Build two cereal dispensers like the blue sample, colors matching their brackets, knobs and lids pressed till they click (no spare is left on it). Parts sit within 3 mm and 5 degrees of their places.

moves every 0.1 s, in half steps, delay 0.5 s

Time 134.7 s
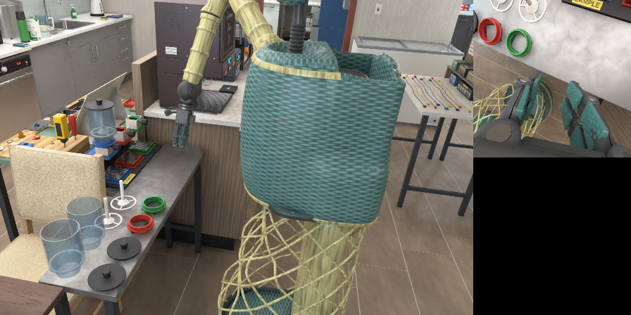C528 R445686632487597478510524597042e494524680

R502488517509504495500e505494497
R501492511505502497500e504496498
Re499498498
R500500500502500499500
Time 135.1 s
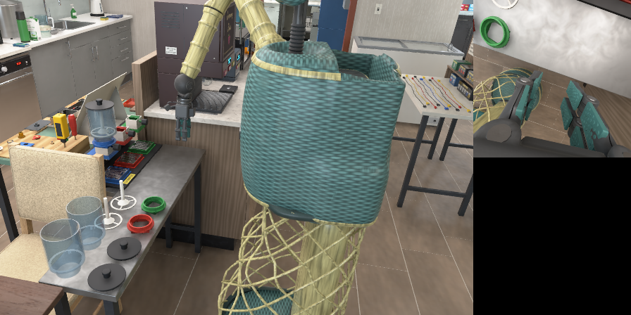C528 R447681641496600493516508598042e499521681

hold
hold
R494508480500502500509
R487520462500506500529e447506476
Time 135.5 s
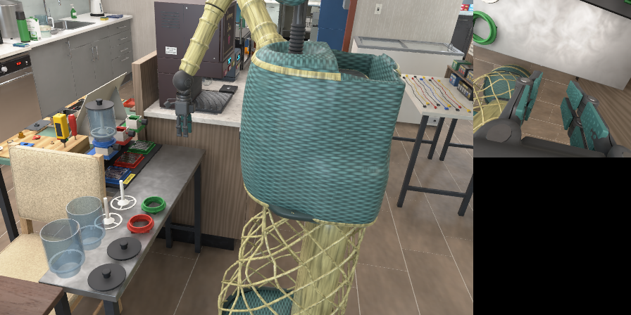C528 R447679646500600499519501598042e502520681

R478536440500508500500e414512457
R468546422500510500530e389516438
R464554408500512500500e372524418
R463558402500514500526e372530409
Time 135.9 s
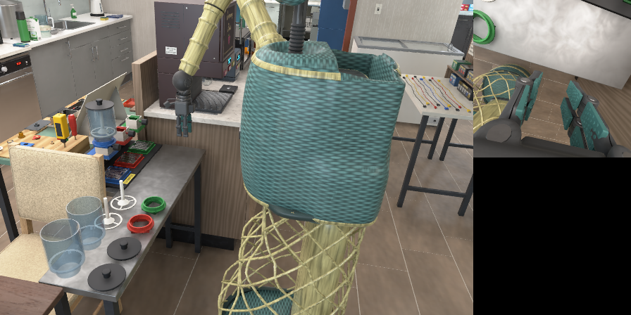C528 R447679646500600500519500598042e501519680

R463560398498514501500e379538405
R462558396498512501500e389546409
R460560397498512501500e400552412
R460560397498514501500e412558417
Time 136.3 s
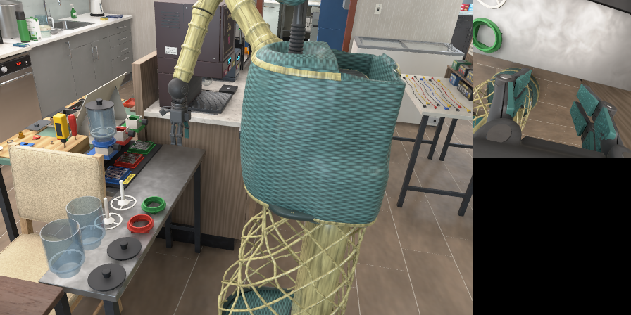C528 R444684636500600500523500597074e483522670

R460560397498514501500e421562422
R462560400498512501500e429564424
R466566414499512503500e437568436
R471568432499510503500
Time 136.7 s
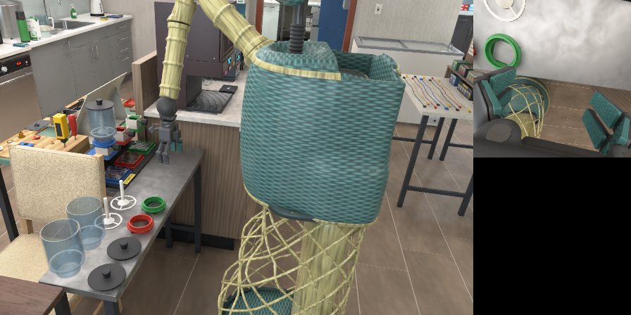C528 R434699612501600501534499594108e456530650

R482566457498508501500
R493556481
R497532495
R497510499
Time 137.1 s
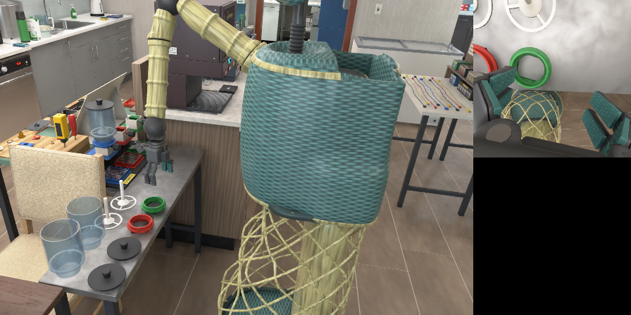C528 R426712590502600500543499590108e438543632

hold
hold
R501512502500494500492
R501526502498488501500
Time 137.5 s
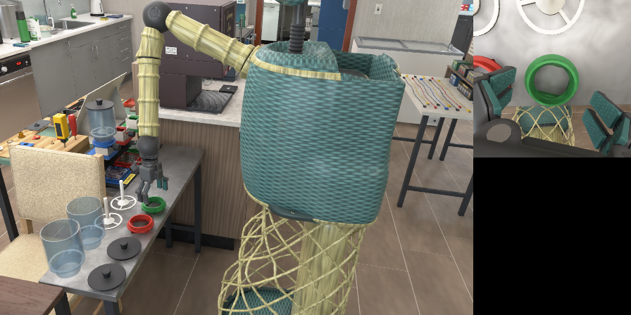C528 R422726580502600500548499588108e429557623

R500532500
R500526500
R500514500
hold
